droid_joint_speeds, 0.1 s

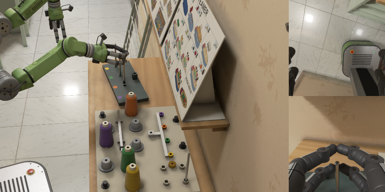R joints -20 -38 79 64 -23 -50 140, 635 -98 182, 94 -7 -34, -8 -100 0, 0, tips 18 -6 146, 18 7 146, -18 10 147, -18 -10 147. L joints 18 -33 96 54 71 -160 143, 427 309 127, 0 0 -100, 0 -100 0, 126, tips 18 74 147, 18 -74 147, -18 -74 147, -18 74 147. Torso joints 730. Base. Camera 123 -1537 1144, 31 73 -61, 92 -38 1

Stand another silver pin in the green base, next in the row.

[0.01, 0.03, -0.04, -0.03, -0.02, 0.04, 0.01, 1.00, 0.000, 0.000, 0.000, 0.000, 0.000, 0.000, 0.000, 0.000, 0.000, 0.000, 0.000, 0.000, 0.00, 0.00, 0.00, 0.00, 0.00, 0.00, 0.00, 0.00, 0.000, 0.000, 0.000, 0.000, 0.000, 0.000, 0.000, 0.000, 0.000, 0.000, 0.000, 0.000, 0.000, 0.000, 0.000, 0.00]
